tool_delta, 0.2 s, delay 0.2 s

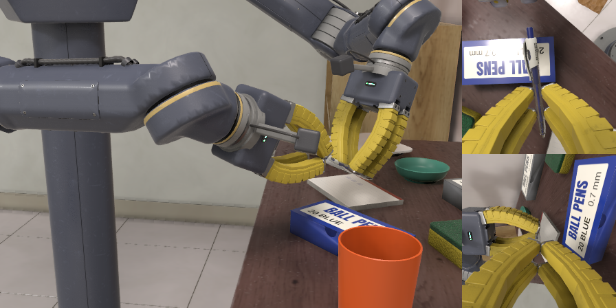R 114 198 683, 70 42 58, -37 90 -20, 0. L 183 243 758, -33 91 -27, -64 0 77, 7. Camera 327, 0 28 96, 100 0 0

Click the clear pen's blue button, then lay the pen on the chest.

R501499503500500500501 L500500500500500500495
